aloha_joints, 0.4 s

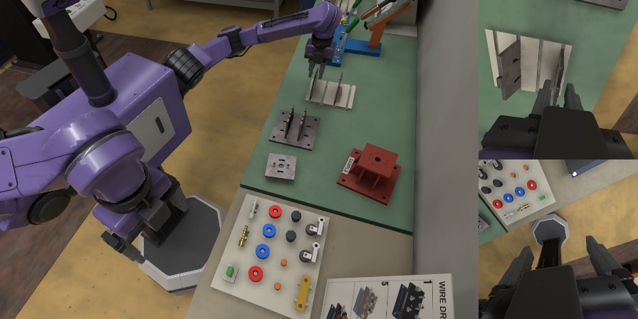R joints 170 33 43 104 6 -113 80, 389 -169 332, 0 0 -100, 0 -100 0, 94. L joints 146 110 56 95 -49 -144 -32, 343 622 88, 0 0 -100, -97 -23 0, 26. Torso joints 702. Base. Camera 626 -225 767, -37 45 -81, 83 55 -7
[2.549, 1.922, 0.978, 1.660, -0.850, -2.514, -0.563, 0.27, 2.961, 0.579, 0.758, 1.809, 0.102, -1.965, 1.401, 1.00, 0.702, 0.000, 0.000, 0.000]

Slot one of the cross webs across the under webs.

[2.560, 1.933, 0.958, 1.661, -0.878, -2.492, -0.584, 0.00, 2.960, 0.579, 0.758, 1.808, 0.102, -1.965, 1.401, 1.00, 0.702, 0.000, 0.000, 0.000]
